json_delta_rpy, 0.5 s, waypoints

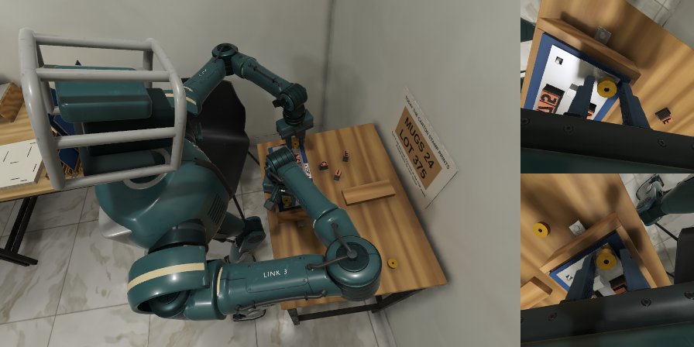R 305 18 93, 1 1 -100, -90 43 0, 35. L 393 220 92, -1 0 -100, 98 18 -1, 35. Base. Camera 246 -364 856, 0 55 -84, 97 -22 -14

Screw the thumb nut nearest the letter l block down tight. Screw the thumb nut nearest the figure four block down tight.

{"right": {"position": {"x": 0.1, "y": 0.1, "z": -0.3}, "rotation": {"roll": 0.0, "pitch": 0.2, "yaw": 0.8}, "grip": 0.15}, "left": {"position": {"x": 0.0, "y": -0.1, "z": -0.1}, "rotation": {"roll": 0.0, "pitch": 0.0, "yaw": 0.9}, "grip": 0.15}}
